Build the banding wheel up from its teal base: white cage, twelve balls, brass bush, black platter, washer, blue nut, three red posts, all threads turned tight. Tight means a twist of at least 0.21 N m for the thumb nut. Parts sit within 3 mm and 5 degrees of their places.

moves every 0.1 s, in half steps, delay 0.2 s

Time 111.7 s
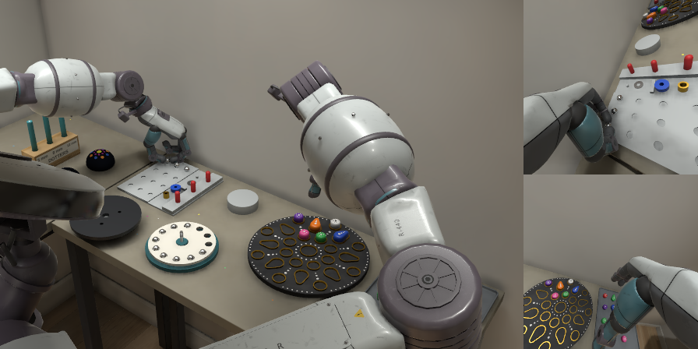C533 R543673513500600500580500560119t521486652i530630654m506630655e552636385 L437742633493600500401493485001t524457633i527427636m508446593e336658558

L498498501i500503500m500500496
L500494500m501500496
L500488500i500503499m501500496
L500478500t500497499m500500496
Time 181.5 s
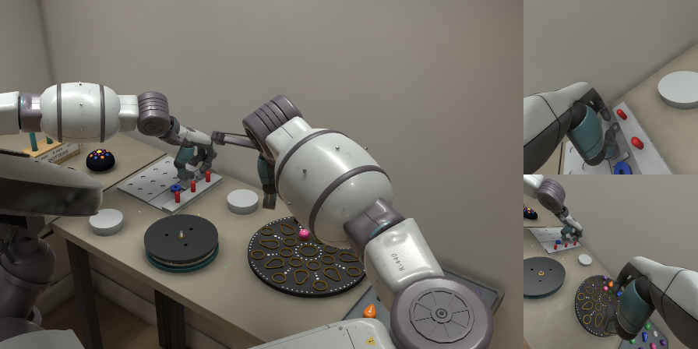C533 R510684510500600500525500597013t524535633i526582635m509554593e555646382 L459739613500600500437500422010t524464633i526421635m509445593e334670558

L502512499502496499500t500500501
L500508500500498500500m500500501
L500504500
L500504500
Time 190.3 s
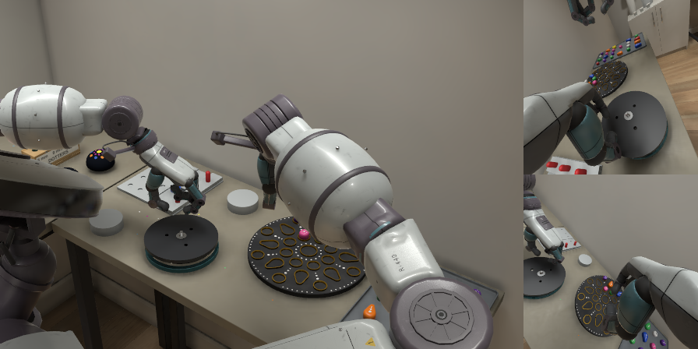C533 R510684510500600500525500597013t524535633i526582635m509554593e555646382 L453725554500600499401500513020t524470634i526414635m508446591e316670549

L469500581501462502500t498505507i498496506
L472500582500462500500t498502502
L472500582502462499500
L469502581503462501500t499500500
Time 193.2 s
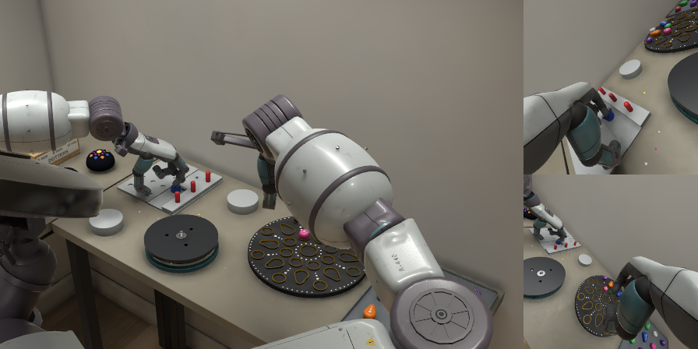C533 R510684510500600500525500597013t524535633i526582635m509554593e555646382 L439737594500600501413501451037t522482643i522402644m509446593e308673544

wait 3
Li500499500
L500502500
L497502497
L492502491
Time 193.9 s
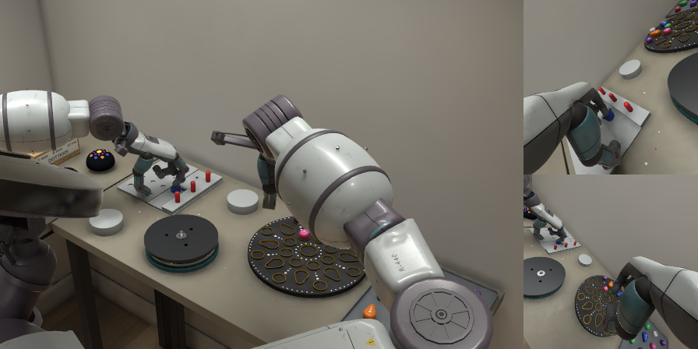C533 R510684510500600500525500597013t524535633i526582635m509554593e555646382 L439737593500600500413500451038t522482643i522402645m509446593e308673544

L487502484
L482502479
L481502476i500501500
L484502478
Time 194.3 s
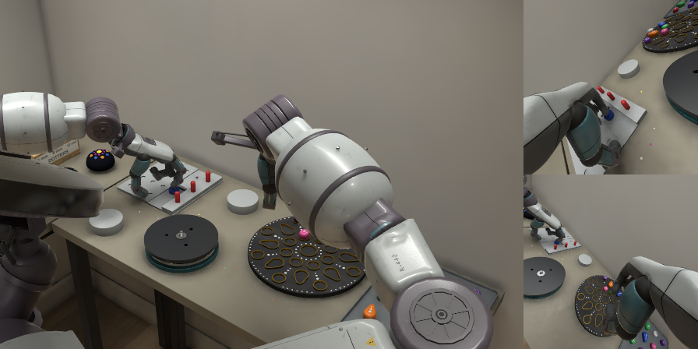C533 R510684510500600500525500597013t524535633i526582635m509554593e555646382 L437737591500600500413500451038t522482643i522400645m509446593e306674543

L488502483
L492500491i500502501
L496498495
L499494498
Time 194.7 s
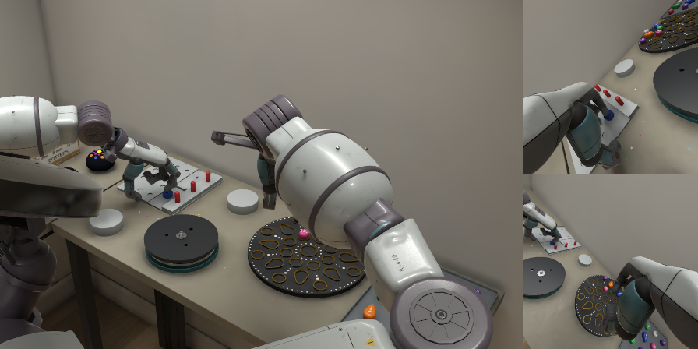C533 R510684510500600500525500597013t524535633i526582635m509554593e555646382 L434737587500600501413501451038t522482643i522400645m509446593e302675540

L500490500i500502500
L503486501t501499497i501501497
L504488505t502495491i502504491
L510490509t502492490i502507490
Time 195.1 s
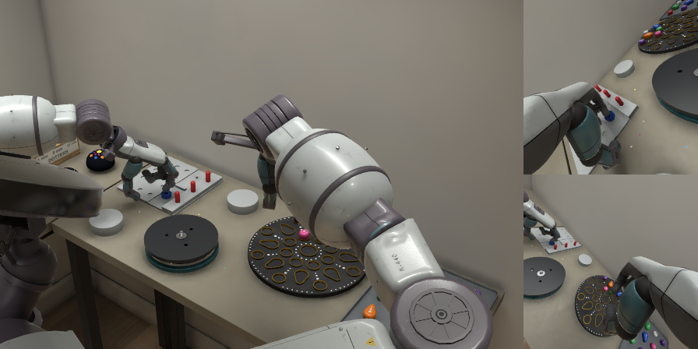C533 R510684510500600500525500597013t524535633i526582635m509554593e555646382 L433735586500600500413500451037t522482643i522403645m509446593e302676539

L521494519t501490493i502509493
L529500527498502501500t500497500i500499500
L529506527t500499499i500501499m500500498
L523512523t500505501i500502500m499500500
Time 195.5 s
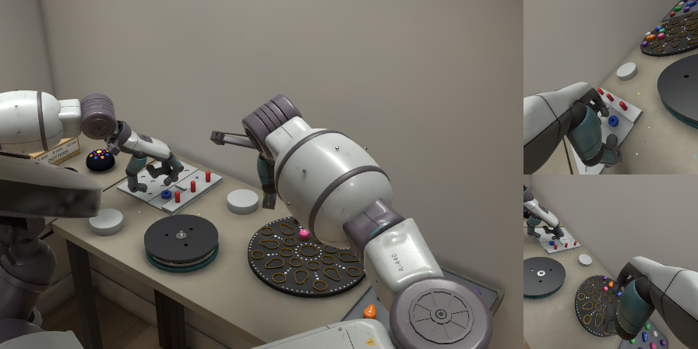C533 R510684510500600500525500597013t524535633i526582635m509554593e555646382 L436733589500600500413500451024t524473634i525411635m509446593e304675542

L512514512t500500499i500503499m500500501
L503512503t500497500i500504500m500500501
L500506500t500497499i500503500
Lt500495499
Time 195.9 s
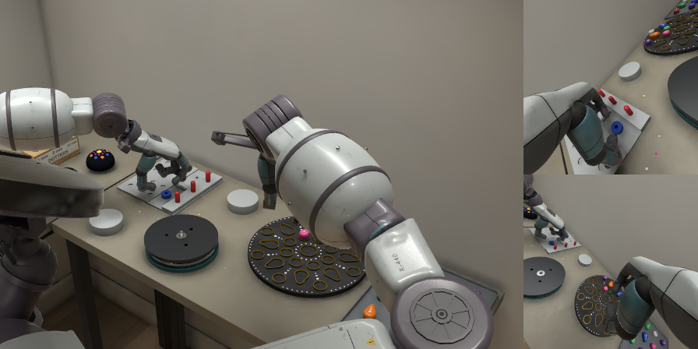C533 R510684510500600500525500597013t524535633i526582635m509554593e555646382 L440736593499600499412499452025t524475634i525412636m508446593e310673546

Lt500499499i500502499
Lt500497499i500503499m500500497
Lt500499500i500501500m500501500
L500500500t500501500i500501500m500500501
Lt500500501i500499500
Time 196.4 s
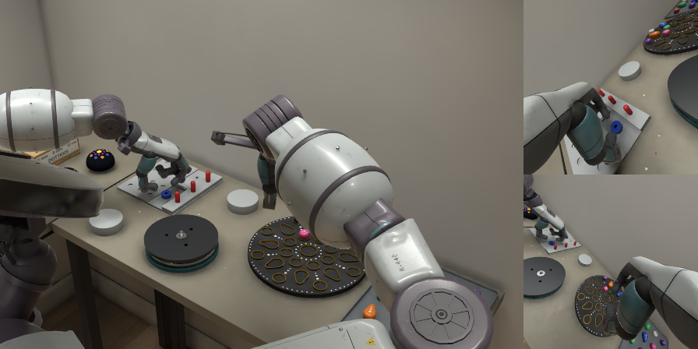C533 R510684510500600500525500597013t524535633i526582635m509554593e555646382 L441736593500600499412499452019t524470633i525415635m509445592e310673546

L501506497500498500500t500499500i500499500
L504514494500494500500
L504518494502492499500t500499500
L504520494502490499500
L500518496500490500500
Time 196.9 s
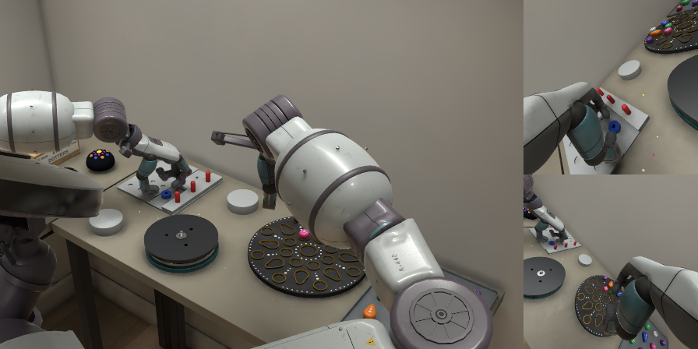C533 R510684510500600500525500597013t524535633i526582635m509554593e555646382 L441738592500600499414500449017t524468633i525415635m508446593e310673546

L501514497500494500500
L502510499
L500506500501498502500
hold
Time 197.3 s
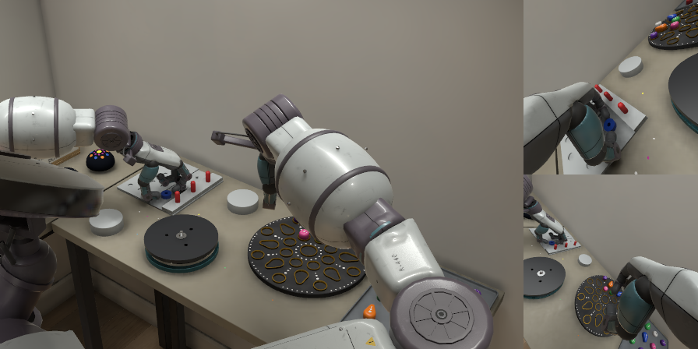C533 R510684510500600500525500597013t524535633i526582635m509554593e555646382 L441742592500600500417500445017t524468633i525415635m508446593e310673546

L500500500500500500500
hold
Lt500497500i500503500
Lt500495500i500505500
hold
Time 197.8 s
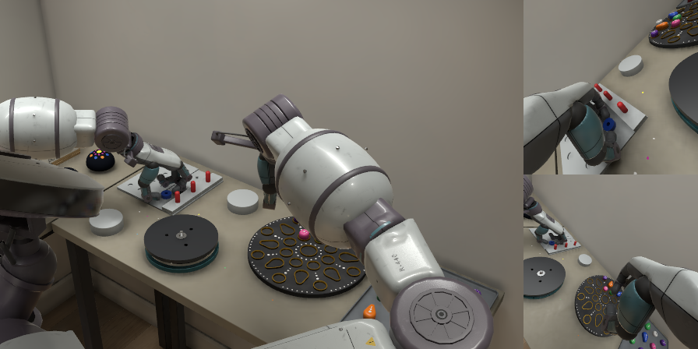C533 R510684510500600500525500597013t524535633i526582635m509554593e555646382 L441742592499600500417500444017t524468633i525415635m508446593e311673546

Li501505500
Lt500502500i500501500m500500499
Lt500500499i500502499m500500497
Lt500498498i500503498m500501496
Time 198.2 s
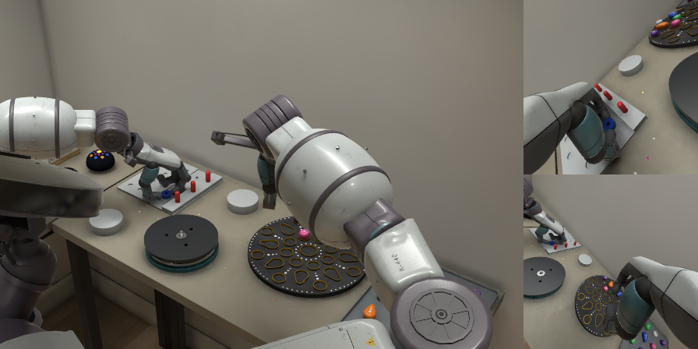C533 R510684510500600500525500597013t524535633i526582635m509554593e555646382 L441742592499600500417500444012t524465634i526419635m509446593e311673546

Lt501497498m500500496
Lt501496499i501504499m500500496
L500496500m500500496
L500492500m500500496
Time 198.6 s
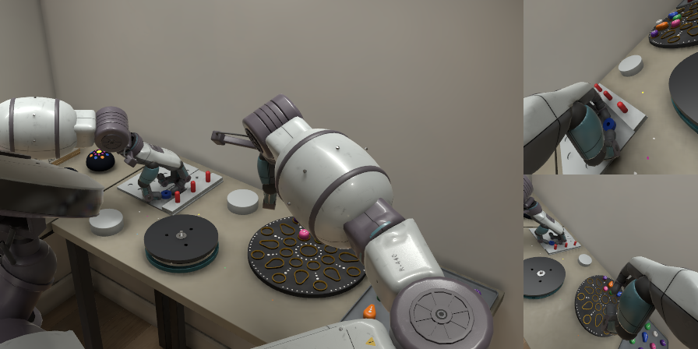C533 R510684510500600500525500597013t524535633i526582635m509554593e555646382 L441742592499600500417500444012t524465633i526420635m509446590e311673546

L500486500t500496499m500500496
L500480500i500504499m500500496
L500474500
L501464497500508500500m500500496
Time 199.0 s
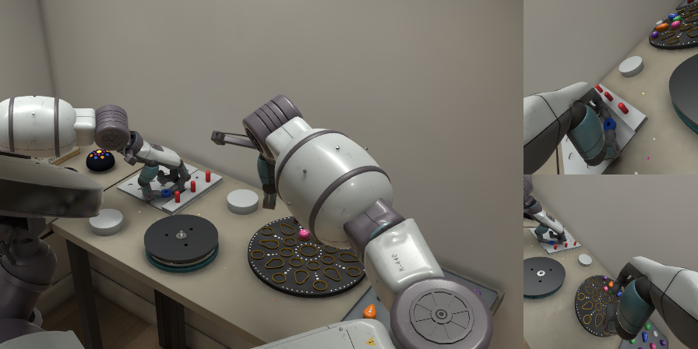C533 R510684510500600500525500597013t524535633i526582635m509554593e555646382 L441741592500600500417500444011t524465633i526421635m509446585e310673546

L502450495500524500500
L505448482500532500500
L513460464500536500500m500499498
L520476450500536500500
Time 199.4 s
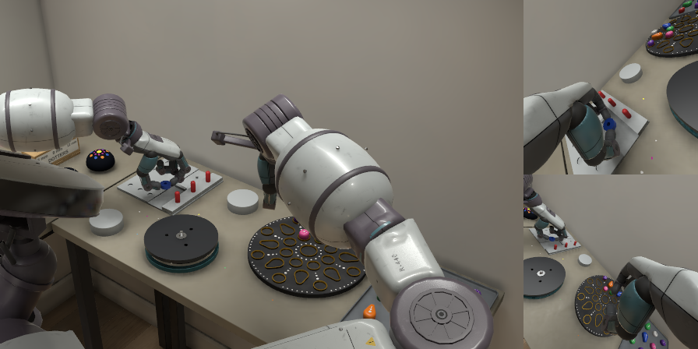C533 R510684510500600500525500597013t524535633i526582635m509554593e555646382 L442733591500600500413500451011t524465633i526421635m509446580e310672545

L524490444498536501500
L525498441498536501500
L524500440498536501500
L524502440500536500500
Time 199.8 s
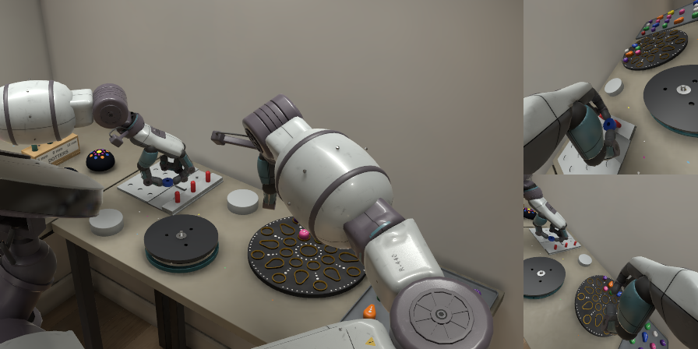C533 R510684510500600500525500597013t524535633i526582635m509554593e555646382 L445727583500600501404500473011t524465633i526421635m509445578e311672546

L524502440500536500500
L524502440498534501500
L524500440498534501500
L524500440497536499500e529494516
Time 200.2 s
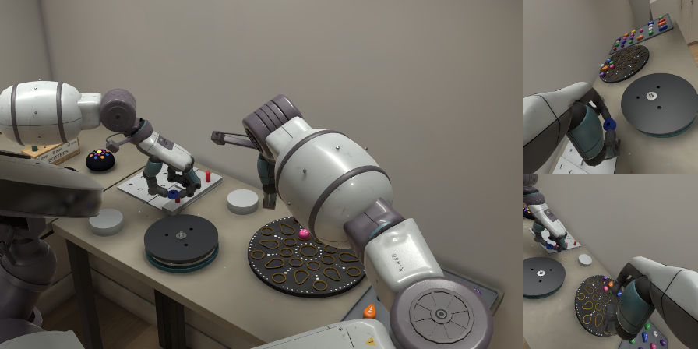C533 R510684510500600500525500597013t524535633i526582635m509554593e555646382 L451727568500600501400500504011t524465633i526421635m509445578e315670549

L524500440497536499500
L521502443498530501500
L521500447498520501500
L517504458
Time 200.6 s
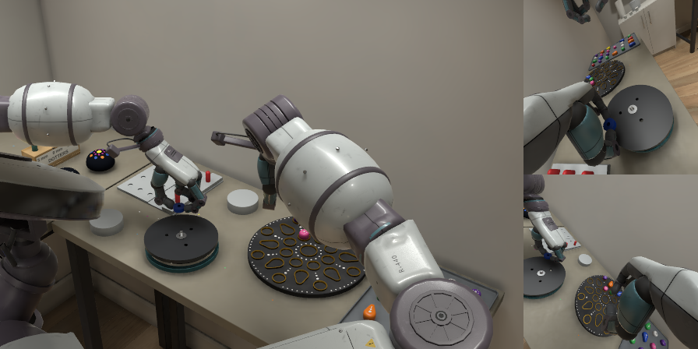C533 R510684510500600500525500597013t524535633i526582635m509554593e555647382 L456727555500600501405500530011t524465633i526421635m509445578e321668552

L510508474500502500500
Re502500499 L503508488e503508503
L500504496
hold
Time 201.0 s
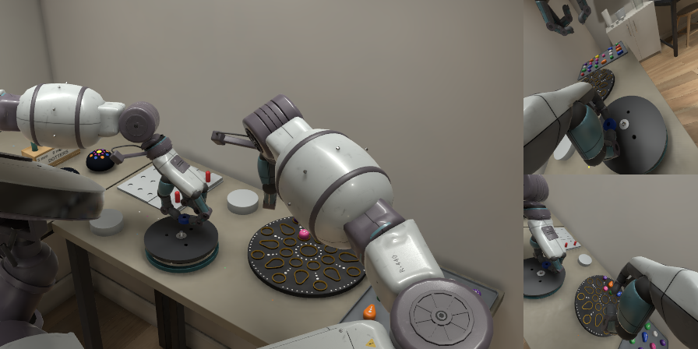C533 R510684510500600500525500597013t524535633i526582635m509554593e555646382 L460727546500600501408499538011t524465633i526421635m509445578e325666554

hold
hold
L499500498
L498500494
L496502491
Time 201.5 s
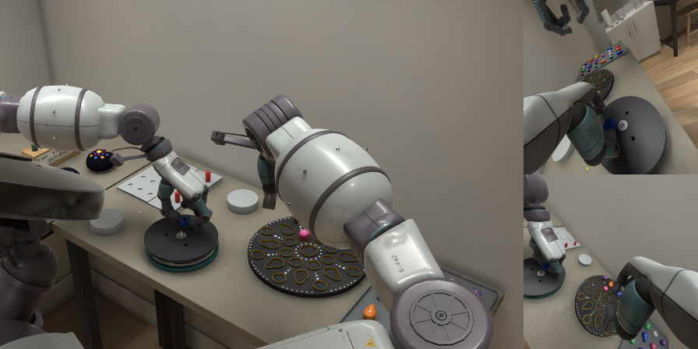C533 R510684510500600500525500597013t524535633i526582635m509554593e555646382 L460728545500600501408499539011t524465633i526421635m509445578e325667554

L495502489
L495500489
L497500488499500498500
L497502488
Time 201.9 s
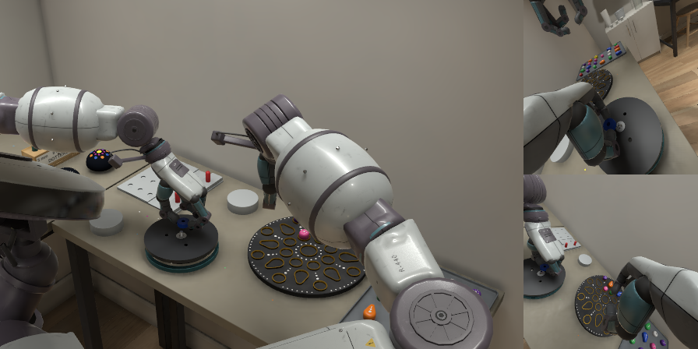C533 R510684510500600500525500597013t524535633i526582635m509554593e555646382 L459728544500600501408499539011t524465633i526421635m509445578e325667554

L496502491
L498502494
L499504498
L500508500
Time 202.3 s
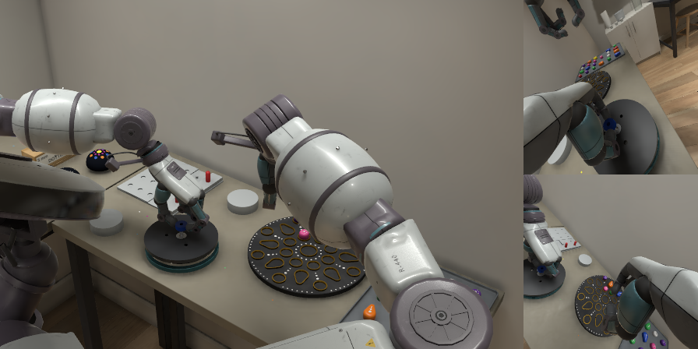C533 R510684510500600500525500597013t524535633i526582635m509554593e555646382 L458729541500600500408500539011t524465633i526421635m509445578e323668553

L501512502
L500512500
L500510500
L500508500
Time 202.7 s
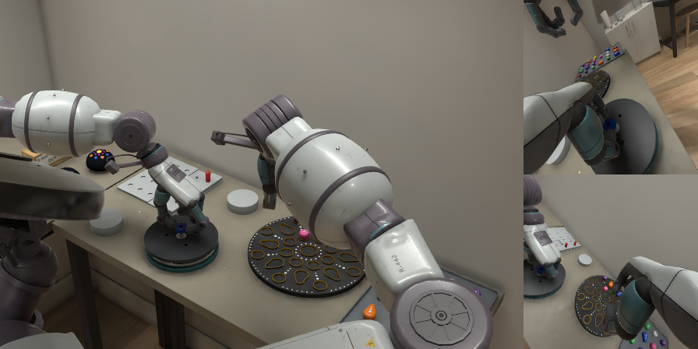C533 R510684510500600500525500597013t524535633i526582635m509554593e555646382 L458730541500600500408500539011t524465633i526421635m509445578e323668553

hold
hold
Lt501497499
Lt500499500i500501500
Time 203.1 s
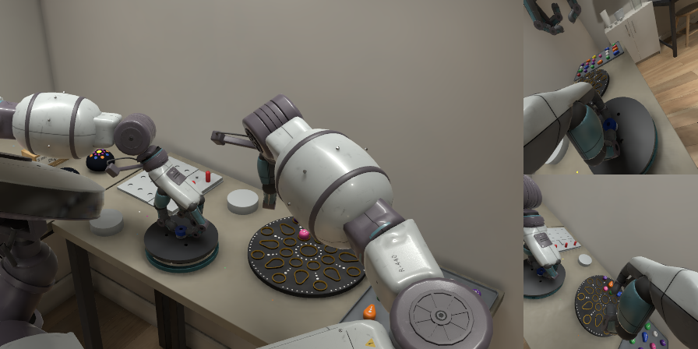C533 R510684510500600500525500597013t524535633i526582635m509554593e555646382 L458732541500600500408500539011t524465633i526421635m509445578e323668553

Lt500501500i500499500
hold
Lt500501500i500499500
Lt500501500i500499500
Lt500503500i500497500
Lt500504500
hold
Lt500501500i499498500m500501506
Lt500499500m500501507
L500494500501502502500m500500507
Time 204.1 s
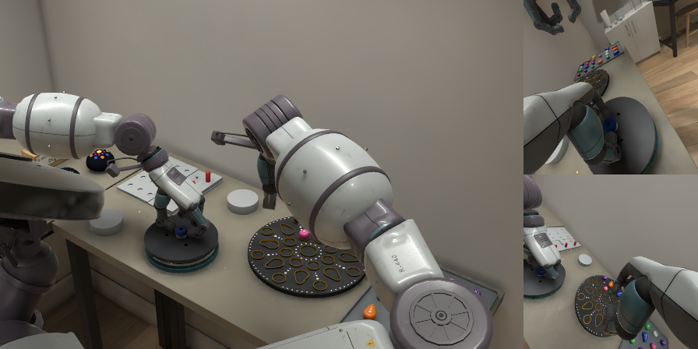C533 R510684510500600500525500597013t524535633i526582635m509554593e555646382 L458732541500600500408500539018t524470633i526417635m509445578e323668553

L500488500500502504500m500500508
L498478501501500508500t500499500m500500507
L495472504506498513500m500500506
L490484507506500513500
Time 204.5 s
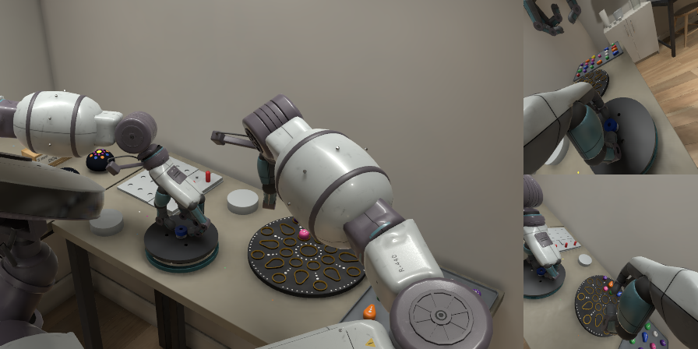C533 R510684510500600500525500597013t524535633i526582635m509554593e555646382 L458731541499600500408499539018t524469633i525416636m509445586e324667554

L487500510505500511500
L490510507503500507500m500500501
L496510502
L491508493
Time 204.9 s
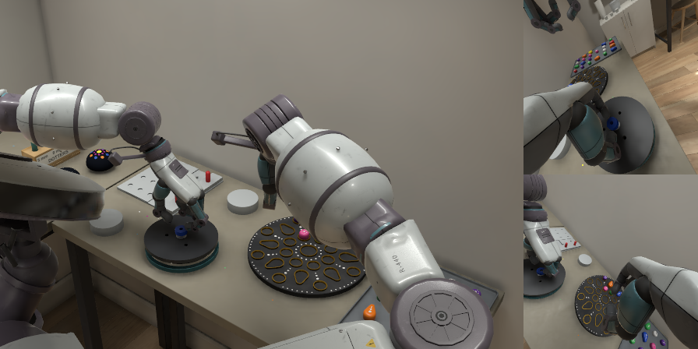C533 R510684510500600500525500597013t524535633i526582635m509554593e555646382 L456728542491600503408491539017t524468633i525415636m509445592e326665555

L479508487
L471508493
L470508506
L480508519i500500501
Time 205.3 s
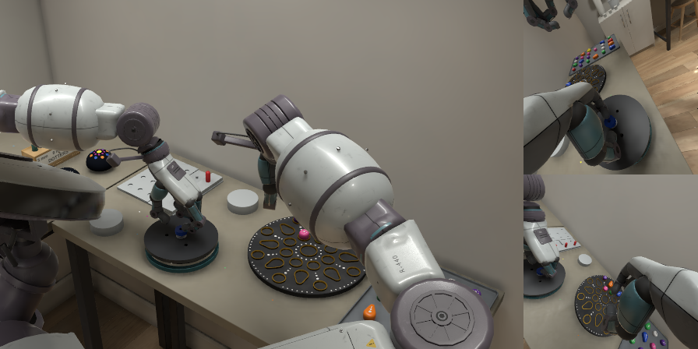C533 R510684510500600500526500597013t524535633i526582635m509554593e555646382 L454728542490599504408489539017t524468633i525416635m509446593e325666554

L490508528
L506508528
L517508523
L524508509
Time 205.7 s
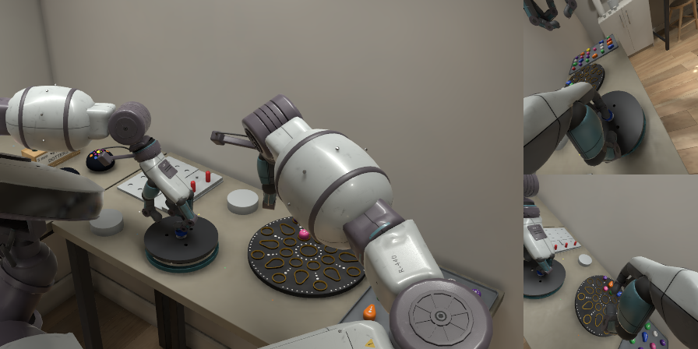C533 R510684510500600500525500597013t524535633i526582635m509554593e555646382 L450728544490599504408489539017t524468633i526416635m509446593e321668552

L526508495i499497502
L521506482
L509506475i498494503
L495506474i498493504
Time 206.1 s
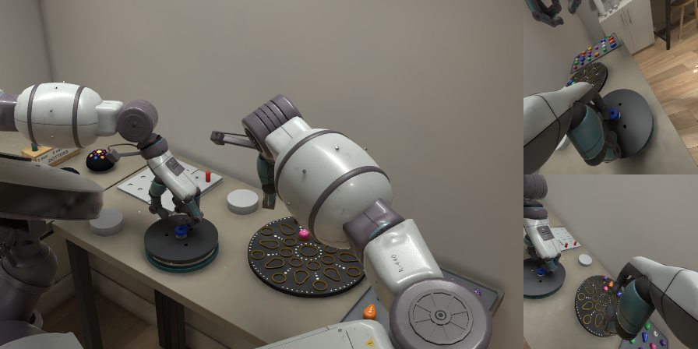C533 R510684510500600500525500597013t524535633i526582635m509554593e555646382 L454729547489599504409489539015t524468633i526420633m509446593e325666554

L484506478i498492504
L476506491i498492503
L473508503i498493503
L478510516
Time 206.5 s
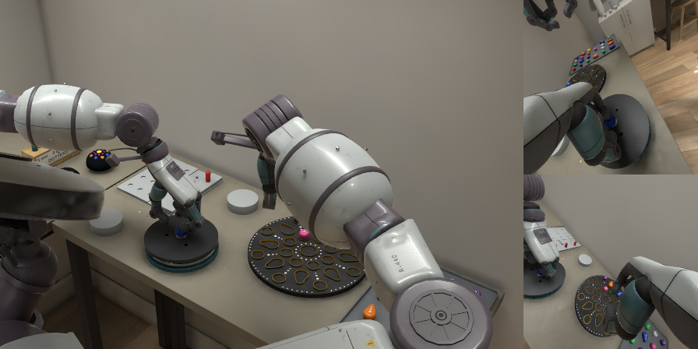C533 R510684510500600500525500597013t524535633i526582635m509554593e555646382 L454728542490599504408489538016t524468633i526417635m509446593e325666554

L489512524
L503512527i500500502
L515512524
L524512511i499500502
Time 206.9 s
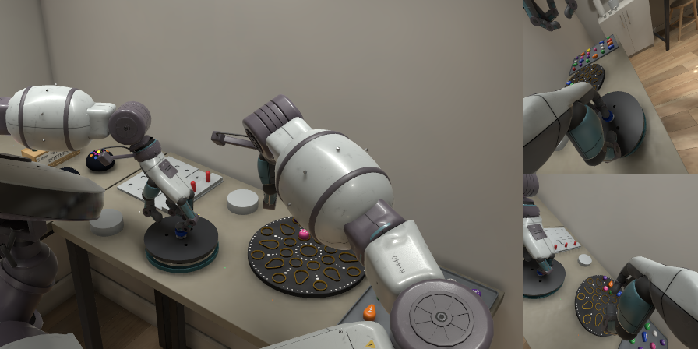C533 R510684510500600500526500597013t524535633i526582635m509554593e555646382 L450728544490599504408489539019t524468633i525412636m509446593e321667552

Re502500499 L526510500i499499502e530496513
L520508485
L509508476
L495508474i498493503
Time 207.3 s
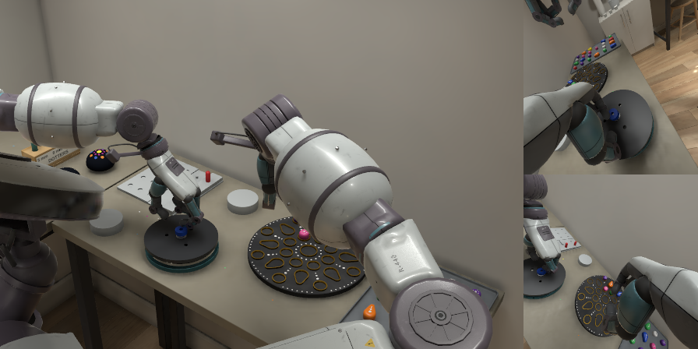C533 R510684510500600500525500597013t524535633i526582635m509554593e555646382 L454729546489599504409489539016t524468633i526418635m509446593e325666554

L484508478i498492503
L476508491
L473510503i499494502
L478510516i499497502
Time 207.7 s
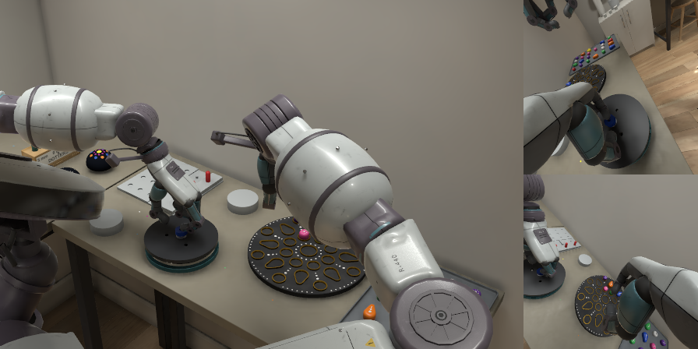C533 R510684510500600500525500597013t524535633i526582635m509554593e555646382 L454728542490599504408489538016t524468633i525416635m509446593e324666554

L487512525
L503512527i499501501
L517512523i500501501
L524510511i500501501
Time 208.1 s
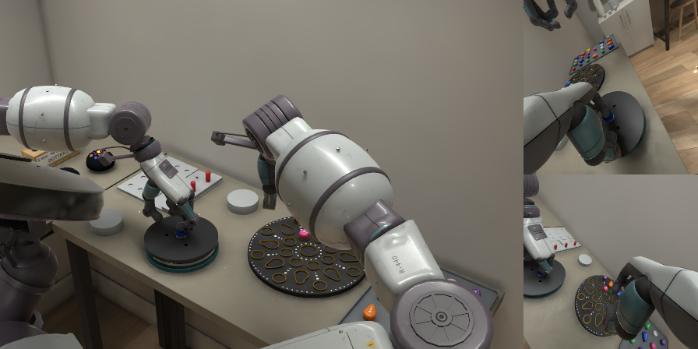C533 R510684510500600500526500597013t524535633i526582635m509554593e555646382 L450728544490599504408489539019t524468633i525411636m509446593e321668552

L526510500
L520508485
L509506476i498494503
L495506474i498493504
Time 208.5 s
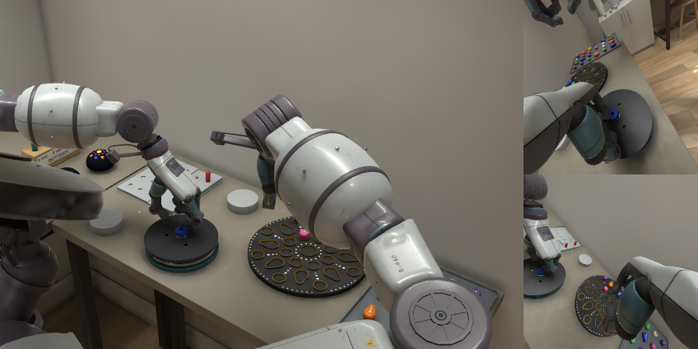C533 R510684510500600500525500597013t524535633i526582635m509554593e555646382 L453729547489599504409489539016t524468633i526418634m509446593e325666554

L484506478
L476508491i498493503
L473510503i498494503
L478510514
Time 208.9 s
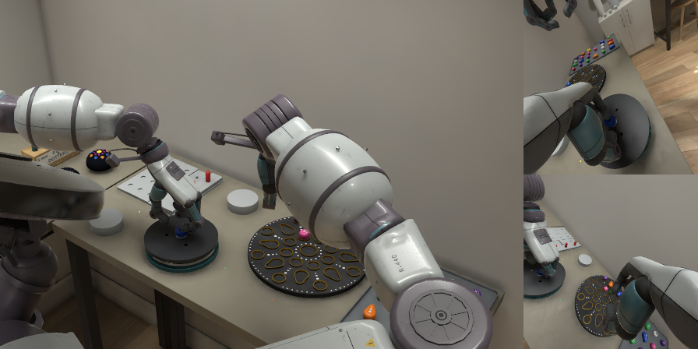C533 R510684510500600500525500597013t524535633i526582635m509554593e555646382 L454729542490599504408489539016t524468633i525417635m509446593e325666554

L487512525
L501512528i499501501
L517512523
L524512511i500501501
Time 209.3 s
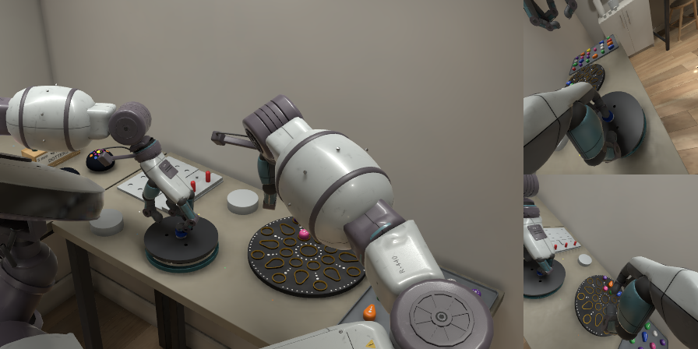C533 R510684510500600500526500597013t524535633i526582635m509554593e555646382 L450728544490599504408489539019t524468633i525412636m509446593e321668552

L526510500i499500501
L520508485
L509508475i499495502
L495508474
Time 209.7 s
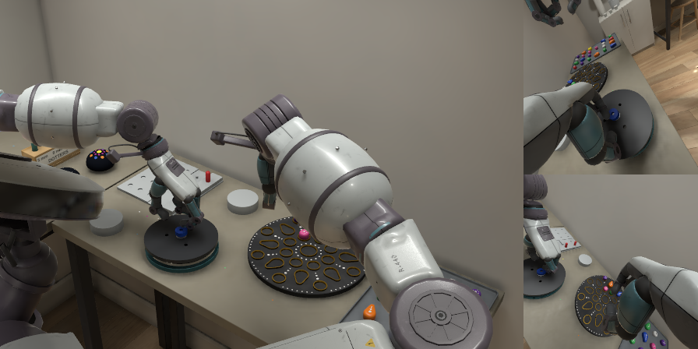C533 R510684510500600500525500597013t524535633i526582635m509554593e555646382 L454729546490599504409489539016t524468633i526418635m509446593e325666554

L484508478i498493503
L476508491
L471508504i498494503
L478510516
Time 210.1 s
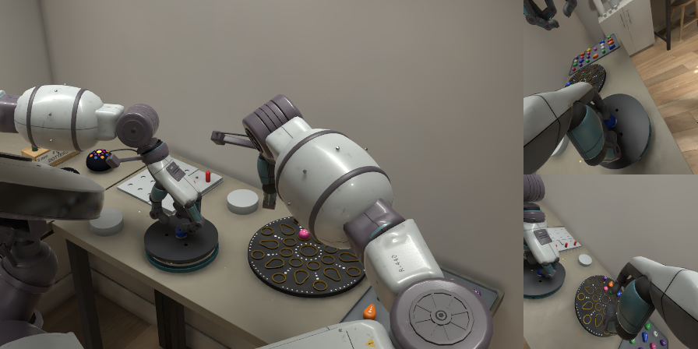C533 R510684510500600500525500597013t524535633i526582635m509554593e555646382 L454729542490599504408489538016t524468633i526417635m509446593e325666554

L489512524
L503512527i499500501
L515512524i499500501
L524510511i499500501
